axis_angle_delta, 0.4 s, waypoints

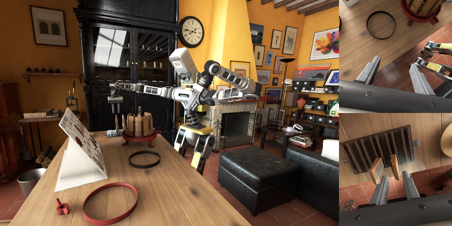R 515 -361 180, 1 0 -100, 95 -32 0, 29. L 404 332 306, 20 -43 -88, -91 -42 0, 62. Base. Camera 998 864 425, -64 -74 -20, -76 65 2

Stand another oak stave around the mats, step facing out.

right position: 0.1 0.0 -3.7
left position: 0.0 0.0 0.0
